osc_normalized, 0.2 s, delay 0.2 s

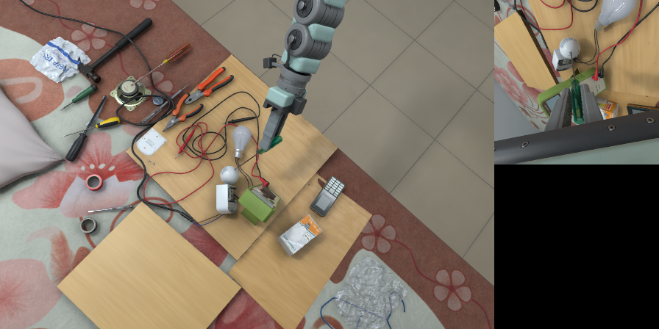R 269 113 183, 57 33 -75, -79 -4 -61, 17. Base. Camera 601 297 1013, -29 -19 -94, -77 62 11

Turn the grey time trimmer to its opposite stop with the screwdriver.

[-0.051, 0.033, -0.046, -0.317, -0.058, 0.233, 0.97, 0.000, 0.000, 0.000]
